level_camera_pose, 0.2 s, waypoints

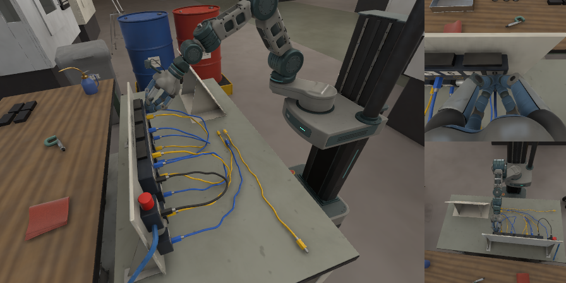R -271 410 717, -70 68 -22, 24 52 82, 2, tips 0 -7 158, 9 0 159, 0 14 160, -14 0 160. Base. Camera 632, -4 65 76, 100 6 0
R432603429430568478524552582002t500500500i500500500m500500500r500500500 B500500500

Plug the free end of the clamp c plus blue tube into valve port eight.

R432602429428566477523553581000t500528480i458500466m500458466r543500467
